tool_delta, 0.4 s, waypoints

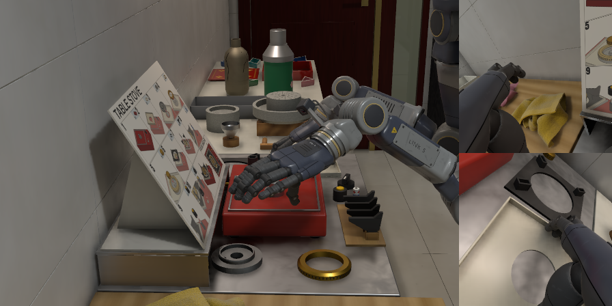R 183 604 1566, 0 100 -8, -100 0 4, 96, tips 15 -30 110, 21 128 108, 5 127 108, -12 129 106, -31 125 83. L 44 441 971, -49 87 -7, 64 42 64, 96, tips 15 36 106, 21 -130 107, 4 -130 108, -13 -131 105, -30 -124 85. Base. Camera 605, -1 34 94, 100 3 0

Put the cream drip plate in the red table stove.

R500501502501500499500t502477481i500506496m498514494r499508494l500500500 L501500500t500500500i500500500m500500500r500500499l499498498 B500500500
